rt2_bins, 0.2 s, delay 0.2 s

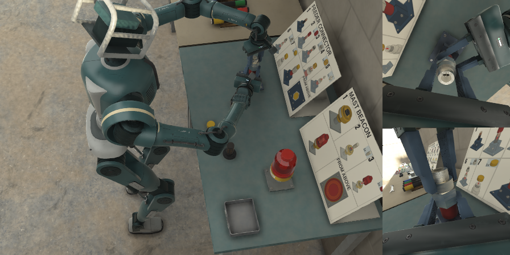R 584 174 96, 44 89 -9, 90 -44 2, 38. L 586 177 139, 0 0 -100, -95 -32 0, 39. Base. Camera 156 -1032 1564, 7 54 -84, 99 -13 -1

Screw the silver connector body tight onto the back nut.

0 128 128 128 128 128 128 122 128 127 127 129 129 128 134 128 128 128
